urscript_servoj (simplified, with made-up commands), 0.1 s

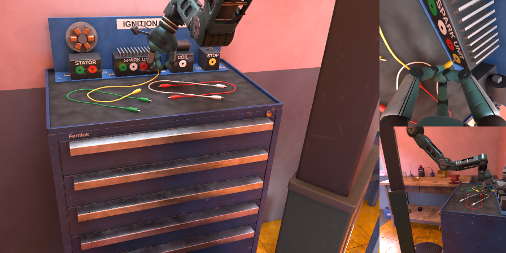R joints 40 35 66 35 -101 54, 548 -296 1011, 36 -23 -90, -11 -97 21, 1, tips 0 -6 150, -10 -6 133, -8 4 150. Torso joints 839. Base. Camera -199 643 1418, 48 -74 -47, -83 -56 5
servoj([0.6903, 0.6171, 1.1585, 0.6138, -1.7572, 0.9360])
rq_move(254)
set_thumb([0.000, -0.006, 0.150])
set_index([-0.010, -0.006, 0.133])
set_middle([-0.008, 0.004, 0.150])
set_torso([0.839])
set_base([0.000, 0.000, 0.0000])

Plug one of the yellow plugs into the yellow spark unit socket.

servoj([0.6899, 0.6209, 1.1514, 0.6134, -1.7545, 0.9339])
rq_move(249)
set_thumb([0.000, 0.009, 0.140])
set_index([-0.009, -0.005, 0.135])
set_middle([0.008, -0.005, 0.138])
set_base([0.000, 0.000, 0.0001])
